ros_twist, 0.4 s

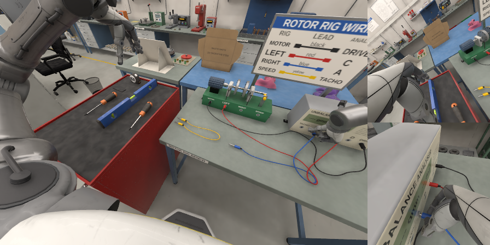R 702 -532 43, 52 23 -82, -19 -91 -38, 0, tips 18 39 122, 19 61 122, 7 48 68, -11 46 60. L 567 361 390, 0 0 -100, -100 0 0, 104, tips 9 10 133, 25 -112 135, 6 -113 135, -11 -113 131. Base. Camera 128 22 566, 65 19 -74, 28 -96 0

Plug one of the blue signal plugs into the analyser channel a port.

right_twist: {linear: {x: 0.016, y: -0.003, z: -0.001}, angular: {x: 0.00, y: 0.00, z: 0.00}}
right_gripper: {position: 0.000}
right_thumb: {thumb_x: 0.000, thumb_y: 0.000, thumb_z: -0.001}
right_index: {index_x: 0.000, index_y: 0.000, index_z: 0.000}
right_middle: {middle_x: 0.000, middle_y: 0.000, middle_z: 0.000}
right_ring: {ring_x: 0.000, ring_y: 0.000, ring_z: 0.000}
left_twist: {linear: {x: -0.001, y: 0.001, z: 0.000}, angular: {x: 0.00, y: 0.00, z: 0.00}}
left_gripper: {position: 0.104}
left_thumb: {thumb_x: 0.000, thumb_y: 0.000, thumb_z: 0.000}
left_index: {index_x: 0.000, index_y: 0.000, index_z: 0.000}
left_middle: {middle_x: 0.000, middle_y: 0.000, middle_z: 0.000}
left_ring: {ring_x: 0.000, ring_y: 0.000, ring_z: 0.000}
cmd_vel: {linear: {x: 0.000, y: 0.000}, angular: {z: 0.000}}
